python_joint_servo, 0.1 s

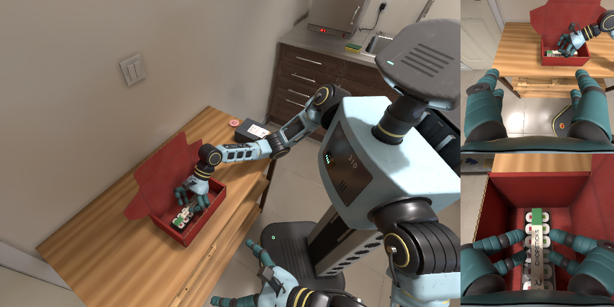R joints 25 7 -22 91 37 -72 62, 576 -24 50, 42 55 -72, 80 -60 0, 30, tips 19 -23 109, 19 23 109, -19 23 109, -19 -23 109. L joints -2 44 29 143 -103 87 -93, 418 246 266, 64 -48 -60, -60 -80 0, 112, tips 19 66 131, 19 -66 131, -19 -66 131, -19 66 131. Torso joints 672. Base. Camera 453 355 789, -5 -66 -75, -100 6 2
right.servo_j([0.443, 0.123, -0.392, 1.582, 0.647, -1.260, 1.078])
right.gripper.move(0.030)
right.move_thumb(0.019, -0.023, 0.109)
right.move_index(0.019, 0.023, 0.109)
right.move_middle(-0.019, 0.023, 0.109)
right.move_ring(-0.019, -0.023, 0.109)
left.servo_j([-0.030, 0.768, 0.511, 2.502, -1.789, 1.513, -1.615])
left.gripper.move(0.112)
left.move_thumb(0.019, 0.066, 0.131)
left.move_index(0.019, -0.066, 0.131)
left.move_middle(-0.019, -0.066, 0.131)
left.move_ring(-0.019, 0.066, 0.131)
torso.move(0.672)
base.move(0.000, 0.000, 0.000)

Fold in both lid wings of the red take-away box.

right.servo_j([0.487, 0.127, -0.377, 1.678, 0.652, -1.378, 1.146])
